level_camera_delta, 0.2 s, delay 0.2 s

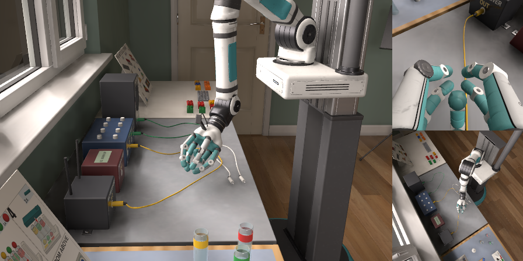R -8 540 1137, -46 62 -64, -19 63 75, 25, tips 0 -26 147, 23 -7 147, 8 11 147, 12 -17 93, -14 -4 147. Base. Camera 1357, 0 35 94, 100 -1 0

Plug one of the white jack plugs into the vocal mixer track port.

R559503566497450501499t500500500i500500500m500500500r500500500l500500500 B500500500
